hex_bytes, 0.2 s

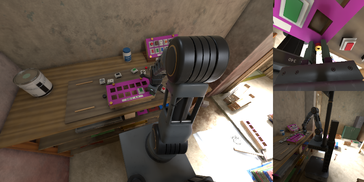R 113 597 410, 1 100 0, 50 -1 87, 17. Base. Camera 677, 0 82 58, 100 0 0

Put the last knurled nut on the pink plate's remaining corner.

8018037F68087F9D64FF7800800800
